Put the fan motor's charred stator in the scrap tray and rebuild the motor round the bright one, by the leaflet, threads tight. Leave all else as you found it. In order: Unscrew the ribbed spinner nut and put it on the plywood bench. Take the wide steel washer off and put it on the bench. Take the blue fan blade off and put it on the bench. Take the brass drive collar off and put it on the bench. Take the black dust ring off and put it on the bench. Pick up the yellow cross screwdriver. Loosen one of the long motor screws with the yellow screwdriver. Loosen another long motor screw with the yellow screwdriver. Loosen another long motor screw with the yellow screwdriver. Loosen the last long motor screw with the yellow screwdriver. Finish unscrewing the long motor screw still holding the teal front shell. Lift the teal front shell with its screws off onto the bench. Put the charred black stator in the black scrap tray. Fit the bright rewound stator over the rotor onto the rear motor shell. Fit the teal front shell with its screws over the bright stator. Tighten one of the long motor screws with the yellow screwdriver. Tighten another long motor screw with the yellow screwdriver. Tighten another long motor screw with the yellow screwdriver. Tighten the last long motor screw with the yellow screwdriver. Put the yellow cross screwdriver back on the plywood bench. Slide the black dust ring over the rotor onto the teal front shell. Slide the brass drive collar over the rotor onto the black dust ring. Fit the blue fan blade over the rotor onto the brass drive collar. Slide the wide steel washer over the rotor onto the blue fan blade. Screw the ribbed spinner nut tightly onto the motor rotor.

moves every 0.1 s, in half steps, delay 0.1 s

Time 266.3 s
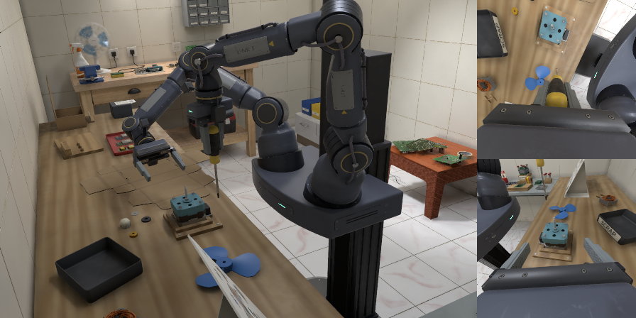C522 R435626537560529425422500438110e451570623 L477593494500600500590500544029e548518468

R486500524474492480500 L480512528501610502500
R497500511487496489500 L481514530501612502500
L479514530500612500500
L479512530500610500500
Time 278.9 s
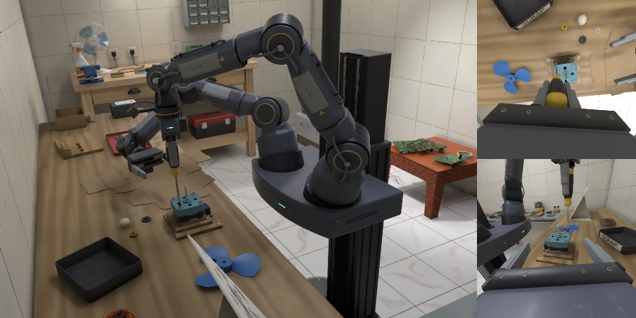C522 R432626542565507424424500435110e448579623 L449604503500600500457500590029e523524487

L506504498500380500500
L506504498500380500500
L506504498500378500500
L504504499500380500500
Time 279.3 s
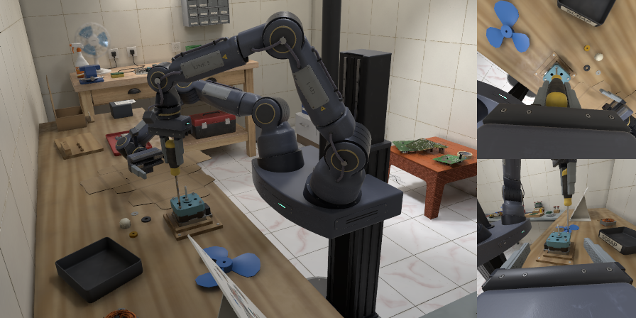C522 R432626542565507424424500435110e448579623 L450604503500600500403500523029e525523494

L504504499500380500500
L504504501500380500500
L504504501500388500500
L504504501500428500500
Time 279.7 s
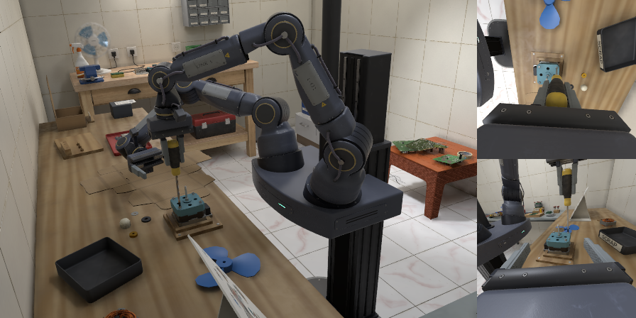C522 R432626542565507424424500435110e448579623 L450604503500600500414500450029e525522499

L504504499500472500500
L504504499
hold
L504502499
L504492499
